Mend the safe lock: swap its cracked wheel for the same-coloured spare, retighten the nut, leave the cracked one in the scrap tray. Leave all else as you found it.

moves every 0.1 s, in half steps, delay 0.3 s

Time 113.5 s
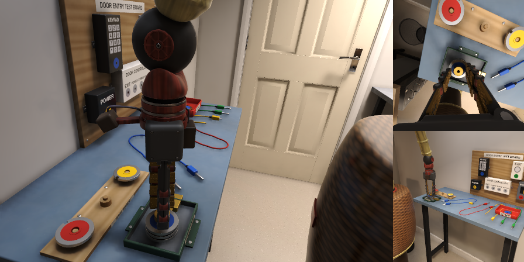C526 R492579335500600500486500599040e540417331

R501430502499500498540
R501448502500500500540
R501466502500500500540
R503482501500500500538
hold
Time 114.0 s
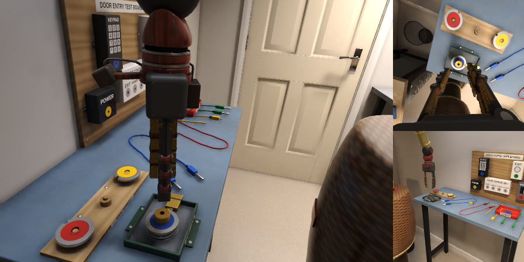C526 R492562335500600500486500599054e551407330

hold
hold
hold
hold
hold
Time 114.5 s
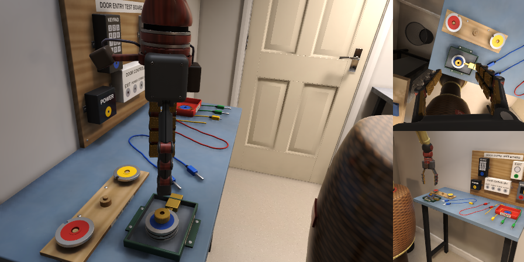C526 R492558335500600500486500599097e554404330

hold
hold
hold
hold
hold
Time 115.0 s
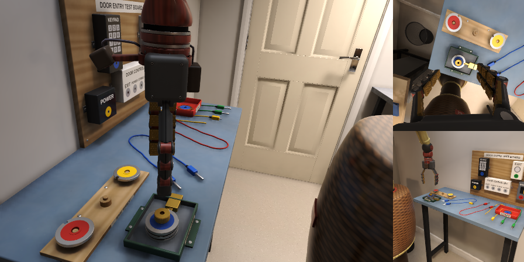C526 R492558335500600500486500599100e554404330

hold
hold
hold
hold
hold
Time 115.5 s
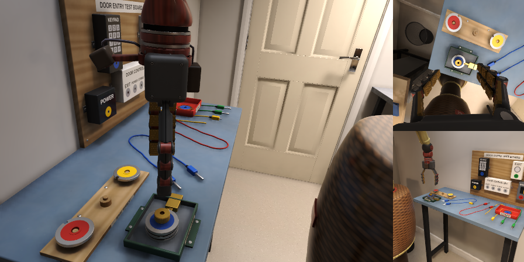C526 R492558335500600500486500599100e554404330

done
